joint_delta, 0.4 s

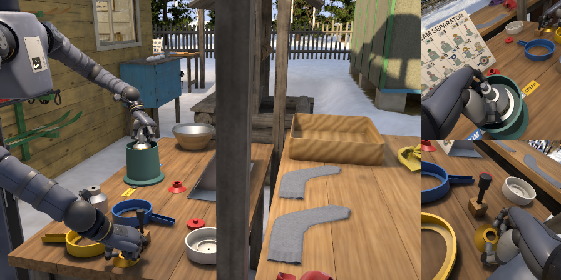R joints 15 52 -37 57 115 -40 -56, 463 -427 12, -10 29 -95, 94 33 0, 22, tips 17 21 106, 17 73 107, 6 43 74, -10 40 66, -22 39 59. L joints 30 56 -61 112 57 -38 21, 434 142 157, -14 -28 -95, -84 54 -3, 18, tips 16 -24 107, 17 -69 109, 6 -45 63, -10 -43 56, -22 -42 51. Torso joints 811. Base. Camera 669 -1314 614, 3 96 -29, 100 -3 -1

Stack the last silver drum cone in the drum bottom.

R500500500500500500500495t500500500i500494500m500500500r500500499l500500500 L500500500500500500500509t499505500i499493499m500501505r500501503l501502502 B500500500
